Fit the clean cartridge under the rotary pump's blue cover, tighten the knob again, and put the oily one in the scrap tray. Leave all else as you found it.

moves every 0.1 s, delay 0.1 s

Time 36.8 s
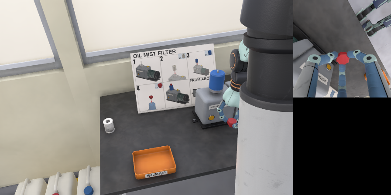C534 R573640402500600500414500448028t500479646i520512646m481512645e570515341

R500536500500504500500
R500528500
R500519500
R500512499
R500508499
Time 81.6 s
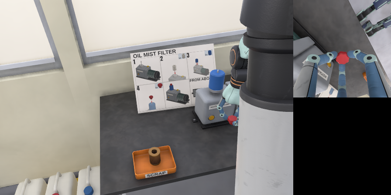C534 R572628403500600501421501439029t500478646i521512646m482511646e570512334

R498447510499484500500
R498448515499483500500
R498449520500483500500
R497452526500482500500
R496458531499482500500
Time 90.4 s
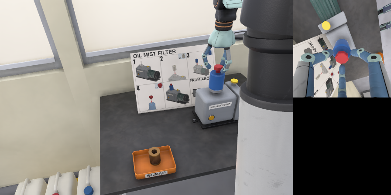C534 R566598441500600500441500419051t500466646i529517646m471517646e569524355

hold
hold
Rt500503500i496498500m503498500
hold
Rt500503500i496498500m503498500
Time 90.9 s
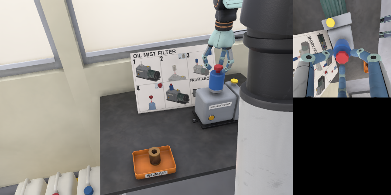C534 R566598441500600500444500417047t500468646i527516646m473516646e569524355

Rt500503500i496498500m503498500
Rt500503500i496498500m503498500
Rt500503501i496498501m503498501
Rt500503500i496498500m503498500
Rt500504500i496497500m504498500
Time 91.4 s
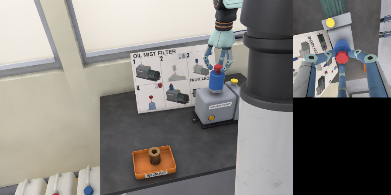C534 R566598441500600500444500417037t500473646i522513647m477513647e569524355

Rt500505500i499499500m504497500
Rm504498500
Rt500499500m504498500
Rt500511495i483490492m514492493
Rt500521490i472483483m525485484
Rt500523489i470482481m527484482
R500500500500504500500i471483481
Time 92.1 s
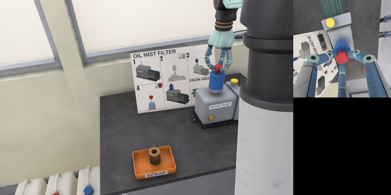C534 R566599441500600500444500417030t500476646i520512647m481511646e569524355

R500500500500523500500
R500500501500544500500
R500500500500554500500t500523488i470482480m527484481
R500500500500554500500t500526486i467480476m531482478
R500500500499555501500t500529483i464479472m534480473
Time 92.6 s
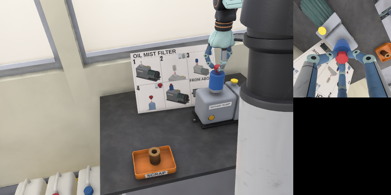C534 R566599441500600500409500459029t500476646i520512646m482511646e569524355

R500499500500555501500t500530482i463478470m535479471
R500499500500554500500m535479472
R499499499500554500500t500530483
R499499499500555500500
R499499499500556501500
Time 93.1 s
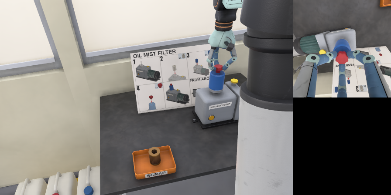C534 R566599442500600500425500566029t500477645i519512646m481511646e569524355

R499499499500555501500
R499499499500555500500
R499499500500555500500
R498499500500556501500
R498499500500556501500
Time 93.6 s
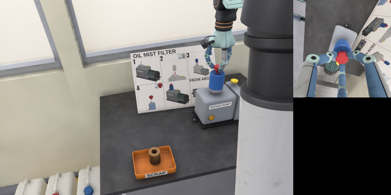C534 R567599441501600500509500600029t500477645i519512646m481511646e569524355

R498499500500554500500i465476471m536479471
R498499500500556500500
R498499500501556500500
R498499500501556500500
R498499501500555501500
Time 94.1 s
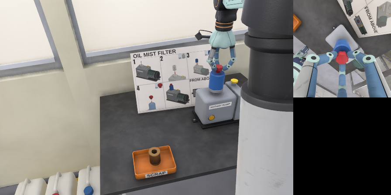C534 R567599441501600500595499532029t500477645i519512646m482511646e569524355

R498499501500555501500
R498499501500555500500
R498499501500555500500
R499499501501555500500
R499499501501556500500
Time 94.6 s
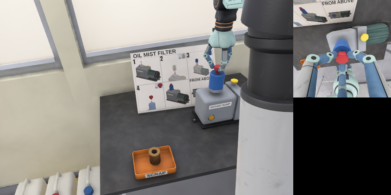C534 R566599441500600499582499443029t500477645i519512646m482512646e569524355

R499499501500551500500
R499499501500531500500
R499499501500511500500
hold
hold
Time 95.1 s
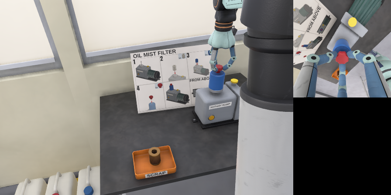C534 R566599441500600499525499403029t500477645i520512646m482511646e569524355

Rt500516493i479487489m519487489
Rt500499500i499500500m501500500
Rt500498500i502501500m498501500
R500500501t500496500i503502500m497502500
Rt500491500i508504499m491504500
Rt500491500i508504499m490505500
Rt500495501i506503500m492503500
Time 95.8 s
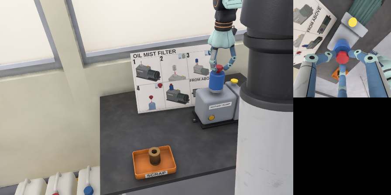C534 R566599441500600500525500403038t500472646i524515647m478514646e569524355

Ri502501500m497501500
R500500500500488500500
R500500500500466500500
R500500500500451500500
R500500500500446500500t500499500
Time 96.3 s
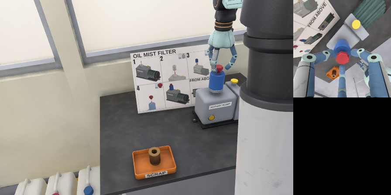C534 R566599441500600500556500417051t500467647i529517646m471517646e569524355

R500500500500444500500
R500500500500445500500
R500500500500445500500
R500500500500445500500
R500500500500445500500
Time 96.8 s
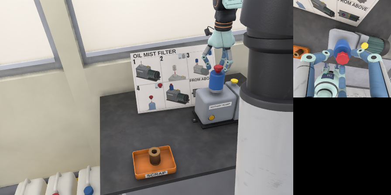C534 R566599441500600500600500496051t500466647i529517646m471517646e569524355

R500500500500445500500
R500500500500445500500
R500500500500445500500
R500500500500445500500
R500500500500445500500
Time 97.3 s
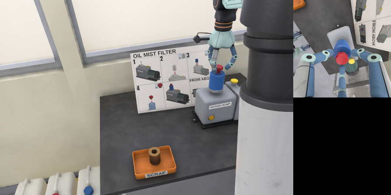C534 R566599441500600500545500590051t500466647i529517646m471517646e569524355

R500500500500444500500
R500500500500445500500
R500500500500445500500
R500500500500446499500
R500500500500445499500
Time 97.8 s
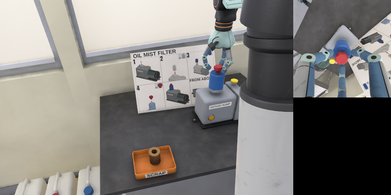C534 R566599441500600500453500588051t500466647i529517646m471517646e569524355

R500500500500444500500
R500500500500445500500
R500500500500445500500
R500500500500445500500
R500500500500446499500
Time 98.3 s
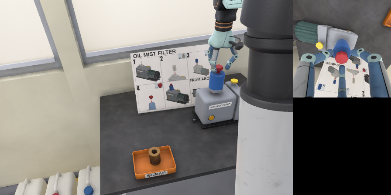C534 R566599441500600500400500503051t500466647i529517646m471517646e569524355

R500500500500457499500
R500500500500480500500
hold
hold
Rt500505500i496497500m504498500
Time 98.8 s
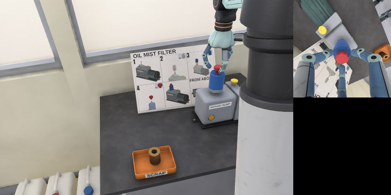C534 R566599441500600500415500447051t500466647i529517646m471517646e569524355

hold
Rt500505500m504498500
Rt500505500i496498500m504498500
Rt500505500i496498500m504498500
Rt500505500i496498500m504498500
